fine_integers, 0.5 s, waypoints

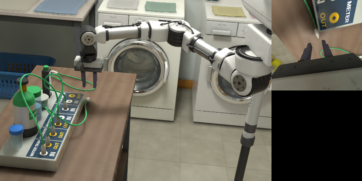R 784 -329 918, -4 -9 -100, 97 -25 -2, 34. Base. Camera 894 1297 1735, -17 -87 -46, -99 16 5
78447,-32925,91819,24495,18903,-1291,3377,0,0,0

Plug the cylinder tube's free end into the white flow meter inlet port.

78407,-33356,89925,24114,19052,-1600,3377,1,1,0
